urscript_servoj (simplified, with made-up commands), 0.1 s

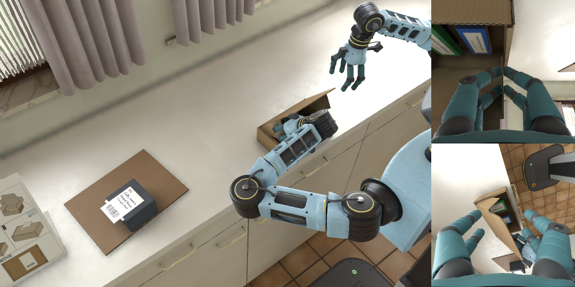R joints 110 36 -77 96 -72 105 84, 452 -113 275, 8 10 -99, -94 34 -4, 68, tips 19 -42 131, 19 42 131, -19 42 131, -19 -42 131. L joints 77 41 -76 130 -140 97 172, 492 104 137, 71 3 -70, -4 100 0, 0, tips 19 5 131, 19 -8 131, -19 -7 130, -19 6 130. Torso joints 727. Base. Camera -146 755 1119, 56 -34 -76, -57 -82 -5
right: servoj([1.9282, 0.6336, -1.3465, 1.6676, -1.2521, 1.8349, 1.4723])
right: rq_move(99)
right: set_thumb([0.019, -0.042, 0.131])
right: set_index([0.019, 0.042, 0.131])
right: set_middle([-0.019, 0.042, 0.131])
right: set_ring([-0.019, -0.042, 0.131])
left: servoj([1.3525, 0.7162, -1.3264, 2.2695, -2.4377, 1.6982, 3.0086])
left: rq_move(255)
left: set_thumb([0.019, 0.005, 0.131])
left: set_index([0.019, -0.008, 0.131])
left: set_middle([-0.019, -0.007, 0.130])
left: set_ring([-0.019, 0.006, 0.130])
set_torso([0.727])
set_base([0.000, 0.000, 0.0000])

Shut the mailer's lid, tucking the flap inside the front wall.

right: servoj([2.0168, 0.3833, -1.4466, 1.5231, -1.2156, 1.8209, 1.2350])
right: rq_move(98)
right: set_thumb([0.019, -0.043, 0.131])
right: set_ring([-0.019, -0.043, 0.131])
left: servoj([1.3500, 0.7172, -1.3297, 2.2696, -2.4438, 1.6948, 3.0100])
left: set_thumb([0.019, -0.014, 0.119])
left: set_index([0.019, 0.023, 0.110])
left: set_middle([-0.019, 0.020, 0.113])
left: set_ring([-0.019, -0.022, 0.111])
set_torso([0.728])
set_base([0.000, 0.000, -0.0001])
